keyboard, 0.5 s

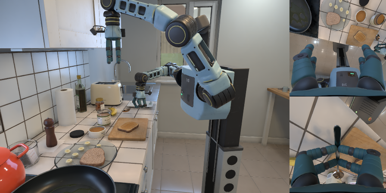R -43 412 1223, -8 100 -4, 47 0 -88, 1, tips 19 -9 108, 19 8 108, -19 7 108, -19 -8 108. L -129 46 795, 0 100 0, -11 0 99, 112, tips 19 66 131, 19 -66 131, -19 -66 131, -19 66 131. Base. Camera 489, 0 25 97, 100 0 0

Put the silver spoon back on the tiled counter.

R> a3 f55 w48 k1 e21 j2 x1
